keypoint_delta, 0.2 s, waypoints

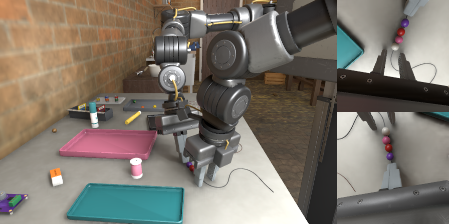R 33 316 543, 14 94 -30, -91 0 -42, 0. L 76 316 453, -10 97 23, 85 -4 52, 27. Base. Camera 331, -1 33 95, 100 2 0

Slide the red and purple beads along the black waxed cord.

R500500500 L500499501499501500497500502
